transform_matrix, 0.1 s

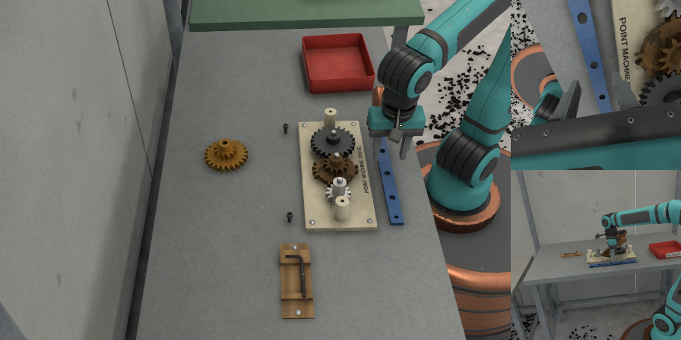R 323 287 63, 0 0 -100, 99 13 0, 48. Camera 469 1198 971, 11 -67 -73, -99 -13 -4
matrix: -0.127 0.992 0.000 0.323 0.992 0.127 0.001 0.287 0.001 0.000 -1.000 0.063; gripper: 0.048

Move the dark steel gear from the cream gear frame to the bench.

matrix: -0.127 0.992 -0.001 0.338 0.992 0.127 0.000 0.281 0.000 -0.001 -1.000 0.102
